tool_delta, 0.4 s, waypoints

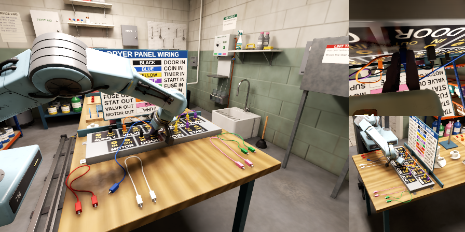R -88 308 628, -43 80 42, -71 -1 -71, 11. Base. Camera 358, 0 35 94, 100 -1 0

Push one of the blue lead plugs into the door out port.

R500500499500500500510 B500500500
